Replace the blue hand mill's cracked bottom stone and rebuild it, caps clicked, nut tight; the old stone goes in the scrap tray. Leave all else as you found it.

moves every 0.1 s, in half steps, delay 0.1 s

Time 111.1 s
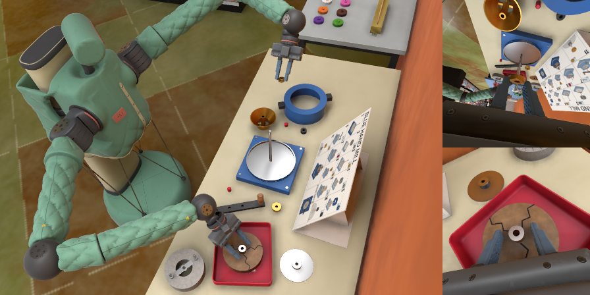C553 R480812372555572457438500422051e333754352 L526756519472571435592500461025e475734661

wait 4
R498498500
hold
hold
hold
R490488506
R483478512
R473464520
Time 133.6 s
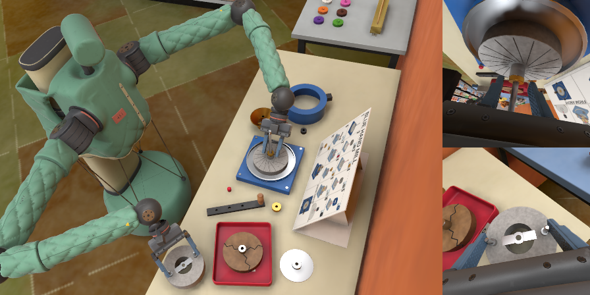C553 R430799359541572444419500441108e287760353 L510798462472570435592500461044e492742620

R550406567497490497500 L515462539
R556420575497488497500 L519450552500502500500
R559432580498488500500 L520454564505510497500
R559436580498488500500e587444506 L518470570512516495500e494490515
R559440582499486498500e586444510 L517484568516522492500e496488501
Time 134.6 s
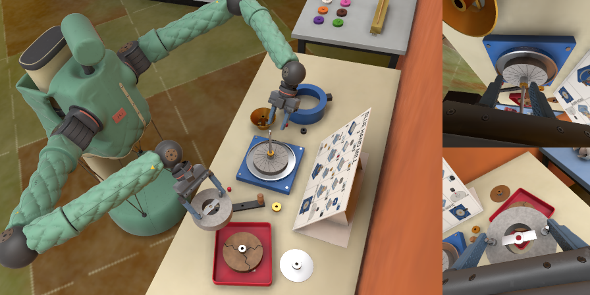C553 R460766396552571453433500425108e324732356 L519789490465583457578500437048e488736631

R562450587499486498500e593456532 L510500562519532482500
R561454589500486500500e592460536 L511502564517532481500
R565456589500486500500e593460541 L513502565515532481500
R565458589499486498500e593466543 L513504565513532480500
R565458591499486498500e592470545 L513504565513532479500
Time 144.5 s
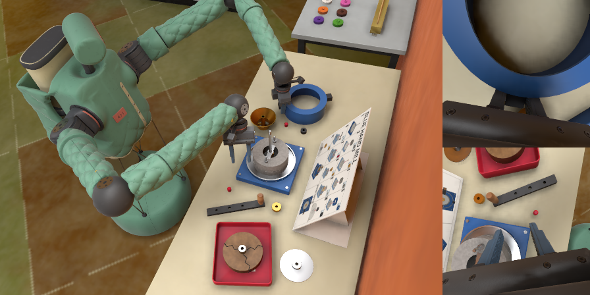C553 R483786447498591459400500505048e390723385 L529815534499600500511500401028e482739650

R487504476511536498500 L497428497501502496500
R487504476511536498500 L492402492499504496500e497468487
R490502475511536496500 L486388482501508496500e497458479
R489504477512538495500 L478386470501514496500e499456469
R491506477510538494500 L471394456501518496500e504460458
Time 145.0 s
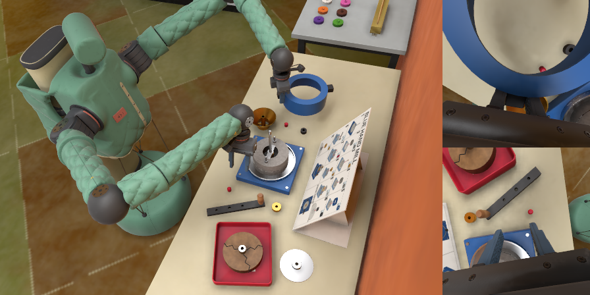C553 R480787441488595471408500538048e386727381 L527794532499600500507500400028e480732649

R493506476509538496500 L463400446501518496500e506460450
R493506476510538494500 L457406438500518498500e507460444
R493506478510536492500 L451412431499520498500e507460438
R491504477508536492500 L447422428501520496500e508464432
R493504478508538492500 L444426423501518496500e509466428
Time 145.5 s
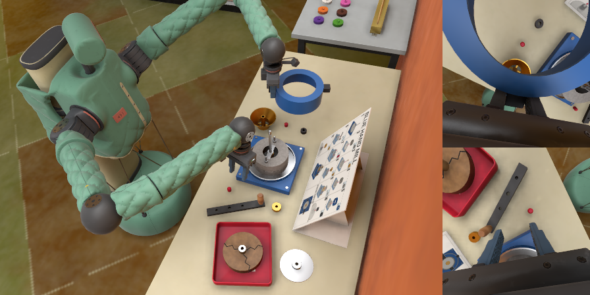C553 R479790435486598484426500567048e381730375 L517771516499600500489500401028e479720639

R495504476508538492500 L443434419500518498500e508466422
R495506476508538492500 L442440414499518498500e507468419
R495508476506536491500 L440448414499518498500e505472417
R495506476505536489500 L438454413499518498500e506476415
R497506477505536489500 L437464411499518496500e505480411
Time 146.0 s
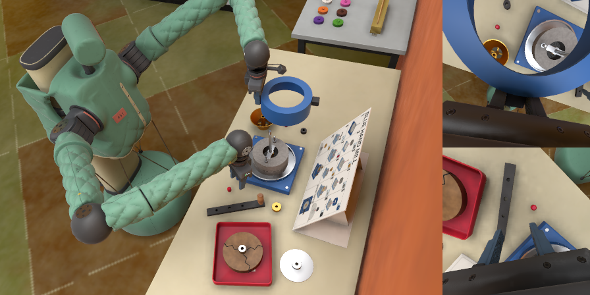C553 R478792428490599495453500588048e373734370 L502756495499600501473500404028e480710621

R496510472505538489500 L438482415499516496500e506488413
R497514469504536491500 L444504423499514498500e507498419
R497518469502532490500 L460530443498510500500e512512439
R500526473502526492500 L475558465499506498500e518526459
R498530481501516494500 L489582487e522538478
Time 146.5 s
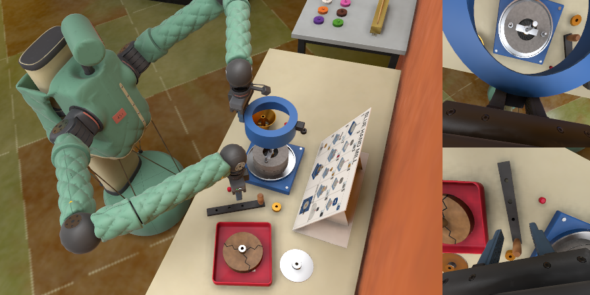C553 R477796420498600500483500599048e365737365 L488758475500600501461501408028e480706602

R499530494500506498500 L496600499e526550488
R498522500498502500500 L500608502e527554490
L500610502e526552488
L498600501e522548487
L497582503e519544488
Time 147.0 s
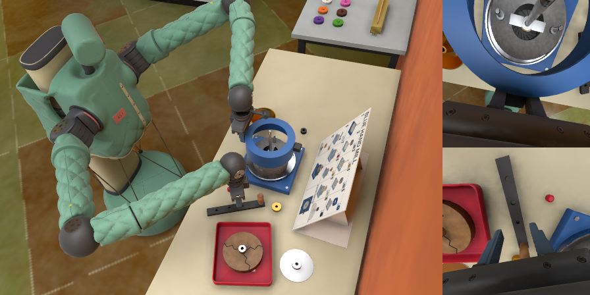C553 R477803418500600500488500599048e363740364 L487787474500600501460501408028e486717600

L499562504e515536489
L501540504e511526490
L500520502e509520490
Le506514491
hold
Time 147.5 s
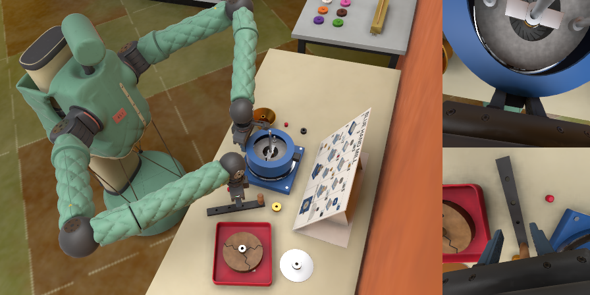C553 R477802418500600500488500599048e363740364 L487800474500600501460501408028e489723599

hold
hold
L501494502497500497500
hold
R501498506
hold
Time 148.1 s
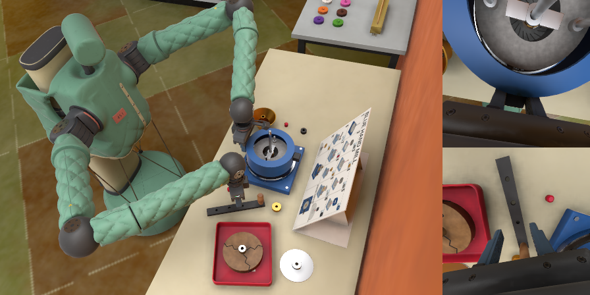C553 R477802418500600500488500599048e363740364 L487800474500600500460500408028e489724599

R501496504
hold
hold
L500504502497500493500
L501514502496500491500
L501516502e504512491
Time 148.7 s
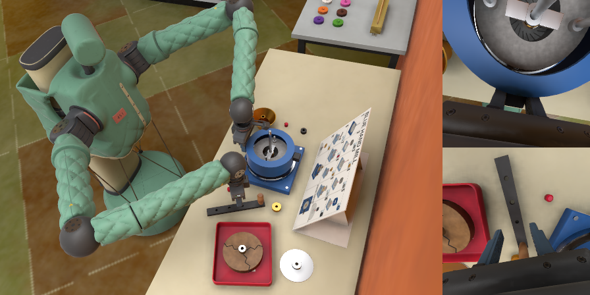C553 R478802419500600500488500599048e364740364 L487800474501600500460500408028e489724599

L501516502e505512489
L500514502e505514487
L500510502e505514489
L500502502e504512491
Le504510491
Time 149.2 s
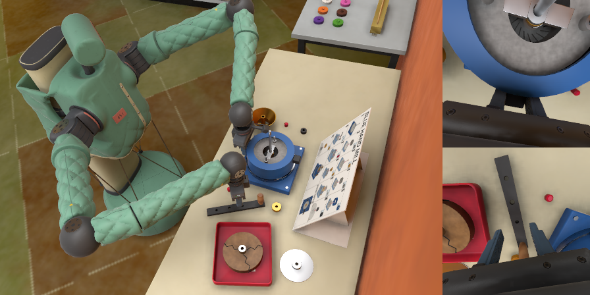C553 R478803419500600500488500599048e364740364 L488806474503600499460500408028e489726599

hold
hold
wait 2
L501496504
hold
L501494504
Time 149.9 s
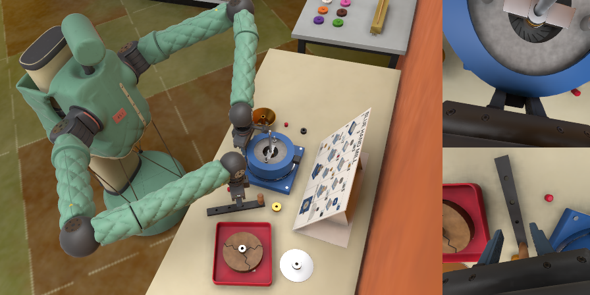C553 R478802419500600500488500599048e364740364 L488806474503600499460500408028e489726599

hold
hold
hold
R498506501 L500502502
R498520501 L500508502
R500540502 L500508502
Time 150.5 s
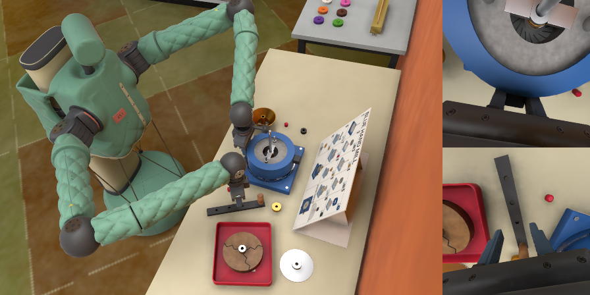C553 R478804419500600500488500599048e364740364 L488807474503600499460500408028e490726599

R499556504e515528499
R500564502e515530499
R500558502e518528502
R500542502
R500522502
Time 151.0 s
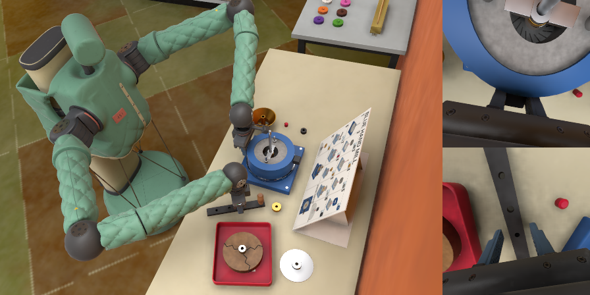C553 R478819419500600500488500599048e365746363 L488807474503600499460500408028e490727599

R500508502
hold
hold
R500496502500500500460
R498496501500500500460
R498496501500500500460
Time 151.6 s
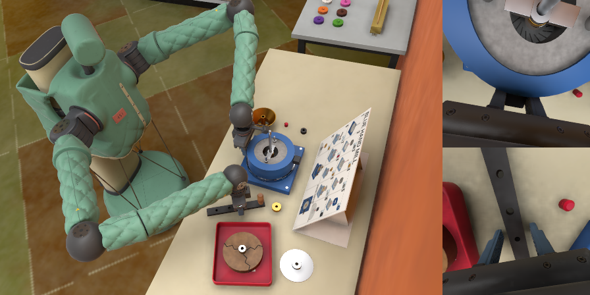C553 R478821419500600500488500599048e366747363 L488807474503600499460500408028e490727599

R500496502500500500460
R499496504500500500472
hold
hold
R500496502
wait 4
L500496502
hold
hold
hold
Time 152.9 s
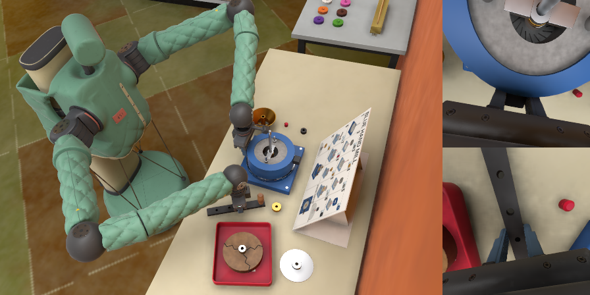C553 R478821419500600500488500599028e365747363 L488807474503600499460500408028e490727599

L497494503
hold
L500494502
hold
R500492502 L500496502500500500520
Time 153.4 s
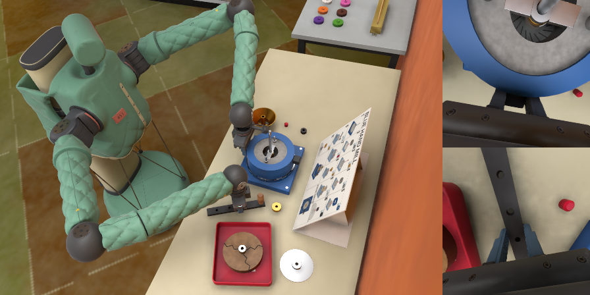C553 R478821419500600500488500599028e365747363 L488807474503600499460500408028e490727599

R500482502
R499466504500502500500 L500498502
R499442504500508500500
R499422504500516500500 L499496504
R503420507500526500500e511468513 L499488504
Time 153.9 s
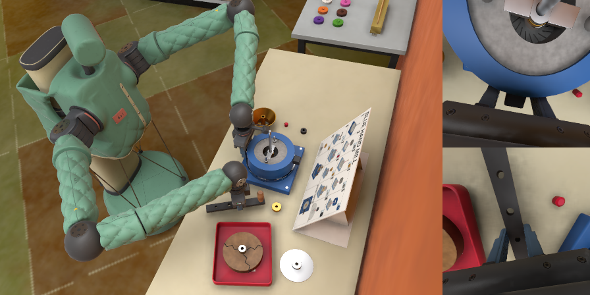C553 R478814419500600500492500600028e365746363 L488807474503600499460500408048e490727599

R504430509500534500500 L500472502
R505440512498538500500 L500444502
R507448512498538500500 L499422504e490474500
R509450514500538500500 L500416508
R508450516500538500500 L508424516500496500500
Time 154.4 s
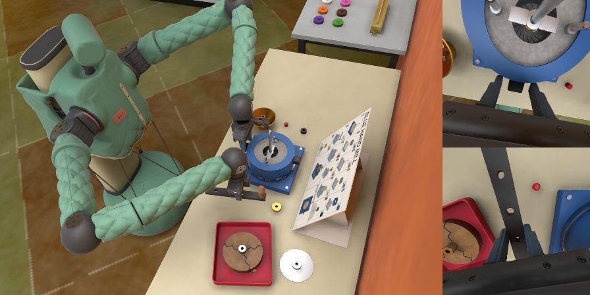C553 R479798421500600500524500597028e365737365 L488795475503600499461500408048e488723601

R508454516500538500500e523478518 L530450536500490500500
R512456517500538500500e524474520 L553470554500486500486
R514456520500538500500 L572492570500480500500
R513456522500538500500 L578510576500474502500e504526552
R513456522500540500500 L582524579500470502500e504528550
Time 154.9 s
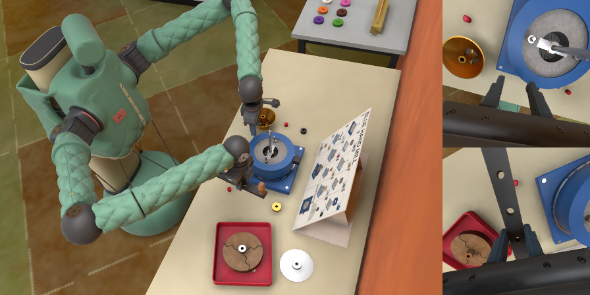C553 R483788425500600500557500583028e368730369 L501786487503600499472500404034e486720611

R513458522500538500500 L578528576501472502500e504530544
R513458522500538500500 L578536576502472500500e505534540
R515458522500538500500 L577544574500472500500e505538538
R517460525500538500500 L572552569500472500500e507540532
R517462525500540500500 L565562563500474500500e509544525
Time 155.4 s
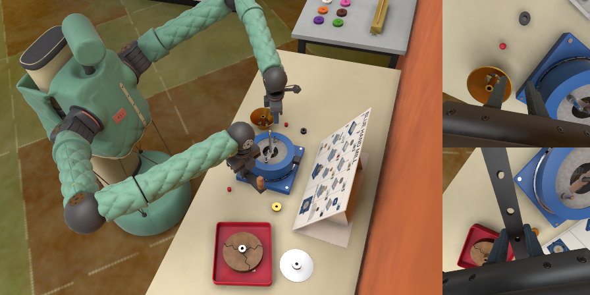C553 R487778430500600500582500558028e372723374 L522796506501600500498500400034e486726626

R516462526500540500500 L552570549500480500500e511544513
R516464526500538500500 L533568533500488500500e514544503
R517462525500538500500 L515554516500494500500e514536491
R517464525500536500500 L503532505e512524484
R516464526500538498500 L498512500e508512485
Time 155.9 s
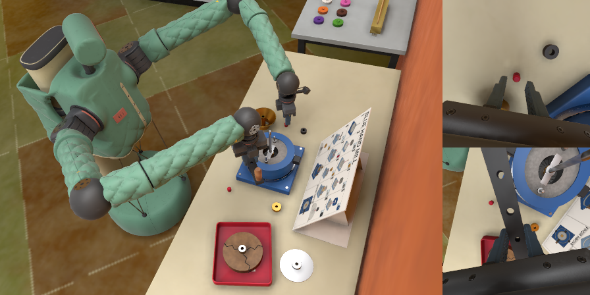C553 R492770437500600500597500525028e377716380 L532813515500600500511500401034e487735632

R518466527500538498500
R518466527502540500500
R520468527502538500500
R522470530500538500500e536482539
R523470534500538500500e537480542
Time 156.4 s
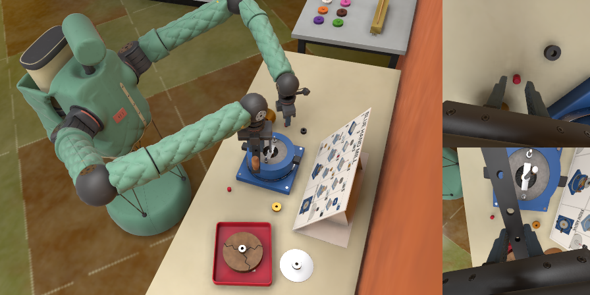C553 R498763444500600501599500489028e383710388 L532814515500600500511500401034e487736632

R526468537500536498500e541484545
R528470539500532498500e545490546
R526484537500522500500e546498542
R522500530500512500500
R510514517500506498500
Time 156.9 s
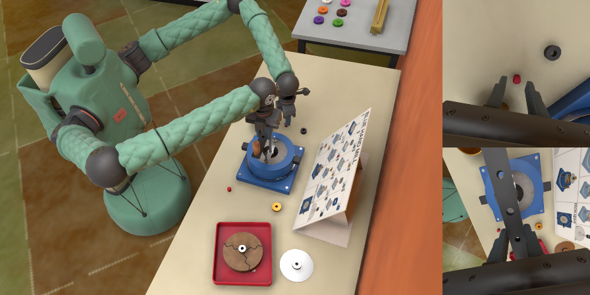C553 R506758455500600500592500462028e392704399 L532814515500600500511500401034e487735632

R501518504
R496510499
R496498499
hold
hold
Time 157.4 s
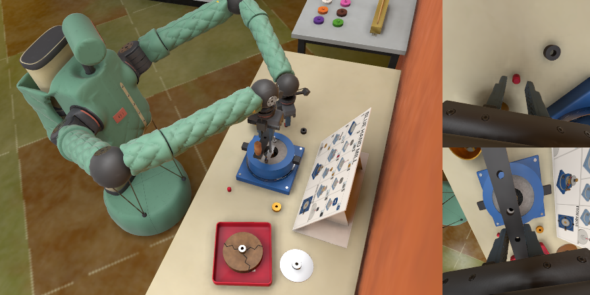C553 R507762455501600500592500461028e392705399 L532814515500600500511500401034e487735632

hold
hold
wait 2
R497494497 L496496499
R495494495 L495496497
R495494495500502500500
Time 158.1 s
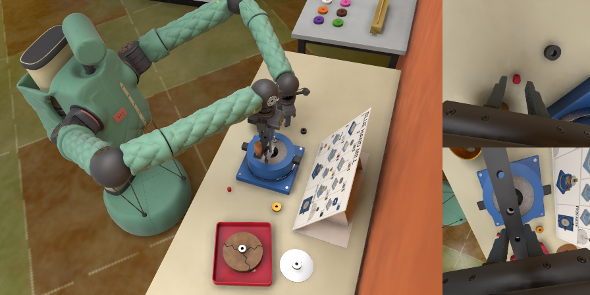C553 R507762455500600500592500461028e392705399 L532814515500600500511500401034e487735632

hold
hold
R498502501502500500500
R498508501
R498512500
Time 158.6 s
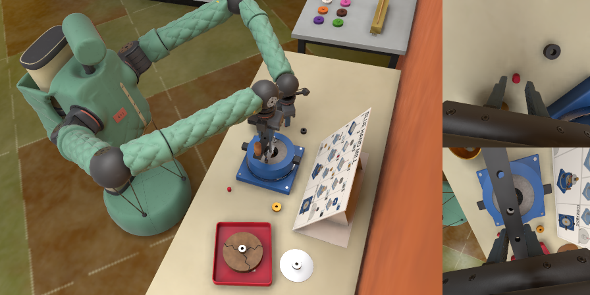C553 R507763455500600500592500460028e392705398 L532814515500600500511500401034e487735632

R496510499
R496504499
hold
R498494500
hold
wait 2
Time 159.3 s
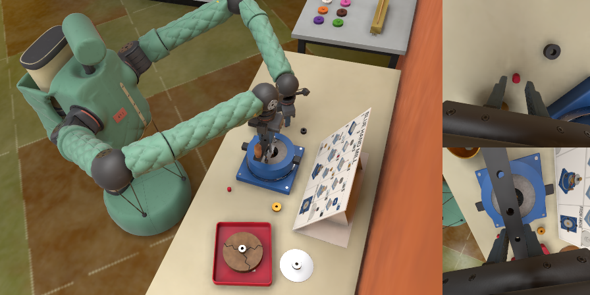C553 R507766455500600501592500460028e393707398 L532814515500600500511500401034e487735632

R496496499505500497500
R497500497507500496500
R495504495509500496500e505522489
R495506497511500496500
R496510499
R495516497
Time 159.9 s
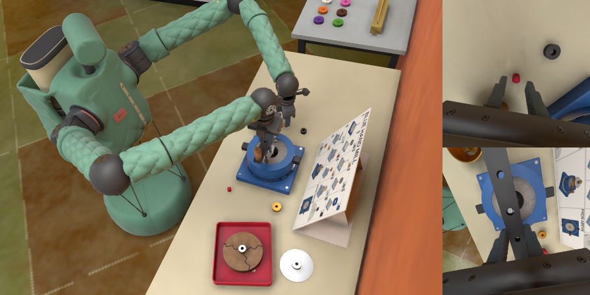C553 R507767455503600507592500460028e391710394 L532814515500600500511500401034e487735632

R497528497496498501500
R496542499496500501500e525520508
R498560500491500504500e531520516
R498566500488500505500e537522519
R498556501e534526514
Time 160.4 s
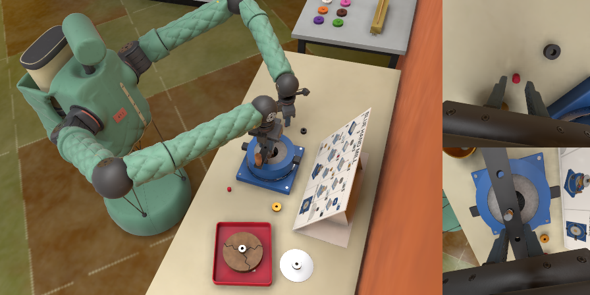C553 R507778455502600505592500460028e393712394 L532814515500600500511500401034e487735632

R498534501
R496520501
R494512499
R496504499
hold
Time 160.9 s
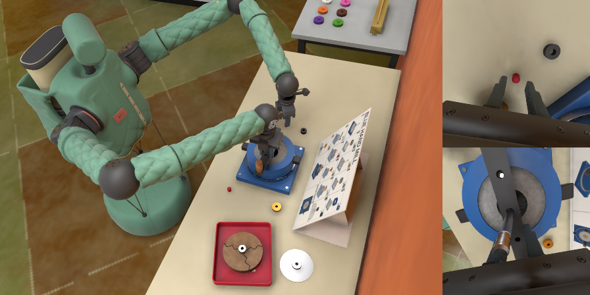C553 R507789455500600501592501460028e396716394 L532814515500600500511500401034e487735632

hold
hold
hold
hold
R498500500 L498510500
R498508500 L498522500
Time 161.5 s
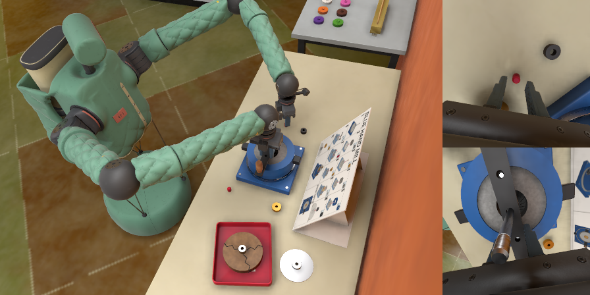C553 R507790455500600501592500460028e396716394 L532815515500600500511500401034e488736632

R498514500 L498530500
R496514499 L496526499500498500466
R496510499 L496514499
R496506499
hold
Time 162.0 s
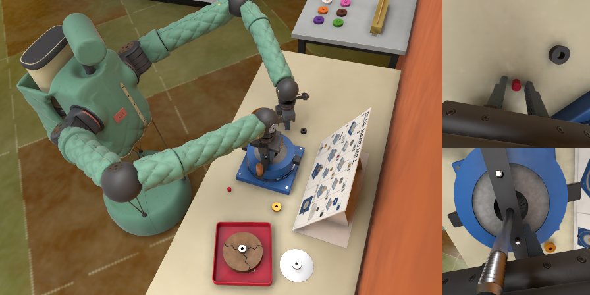C553 R507794455500600501592501460028e397718394 L532821515500600500512500401021e488739632

hold
R498498500500500500500
hold
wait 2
R498494500
hold
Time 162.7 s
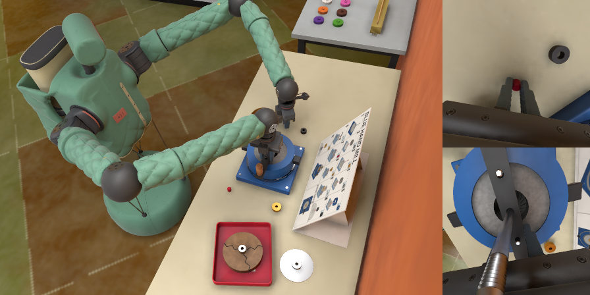C553 R507794455500600501592500460028e397718394 L532821515500600500512500401015e488739631

hold
hold
R496494499
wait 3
R498498500500500500520
hold
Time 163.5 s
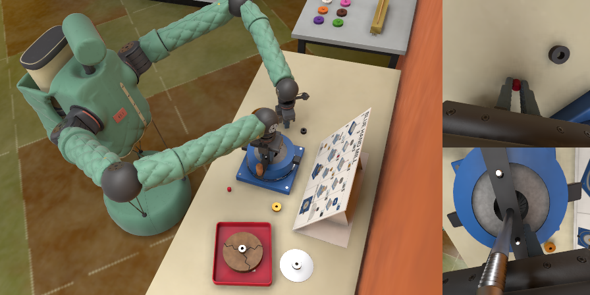C553 R507794455500600501592500460028e397718394 L532821515500600500512500401015e488739632

hold
hold
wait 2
R496494499
R496486499
R496472499 L498492500
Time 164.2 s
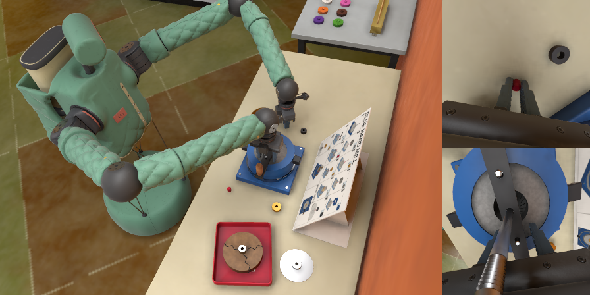C553 R507794455500600501592500460048e397718394 L532821515500600500512500401015e488739631

R492450498 L498482500
R485432494500498500500 L497466497
R464430485500494500500e477480493 L494438492500496500500
R441444474500492500486e458482476 L490414481500490500500
R417466462500490500500e443496456 L482402463500480500500
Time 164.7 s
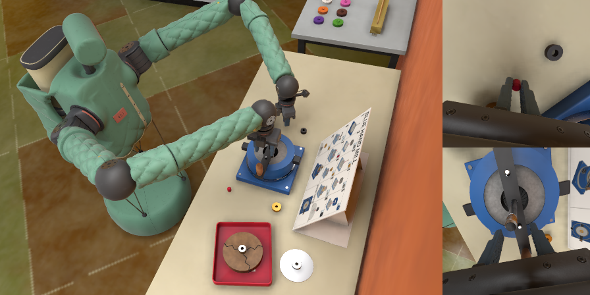C553 R504782454500600501592500462048e392713393 L532814514500600500513500401015e488736632

R403488456500488500500e435508445 L477404443500472500500
R402514454500486500500e433518443 L472410430500468500500
R405536457500486500500e435528444 L467416422500466500500
R416560464500486502500e448540449 L466424418500466500500
R431574471500486502500e467546459 L465430416500468500500
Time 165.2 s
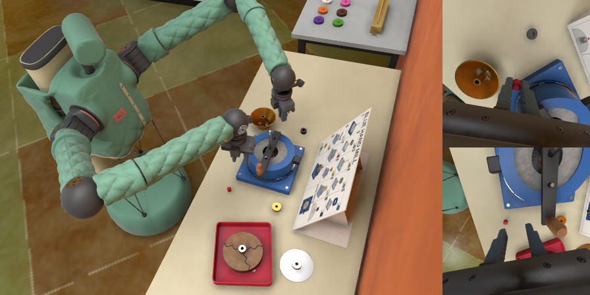C553 R480781443501600500596500473034e371713378 L525790499500600500537500407015e486723620

R447592479500486500500e481550467 L463440413500470500500
R464602485500486500500 L465452416500474498500
R481594493500490500500 L474478436500484498500e499488428
R490584498500494500500 L482498457498490500500e502500447
R497556503 L492516482
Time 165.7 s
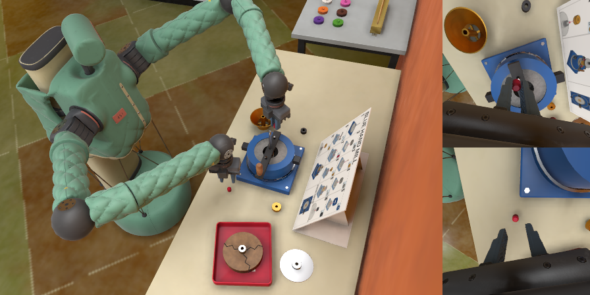C553 R468805438500600500599500484034e365725369 L517777478501600501558500419015e484714601

R499534504 L495520497
R499512504 L497514503
hold
hold
hold
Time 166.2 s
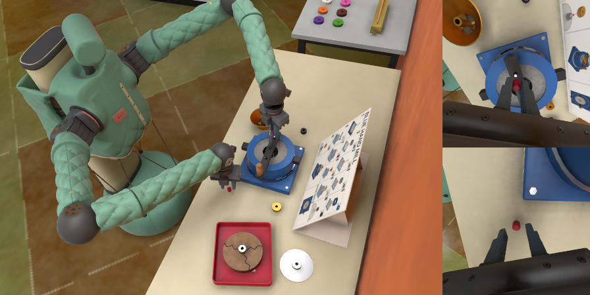C553 R468814438500600500599500485034e366729368 L516781475501600500560499420015e485715598

hold
hold
hold
L499496504
R501498506 L501498506
R503498507 L500498508
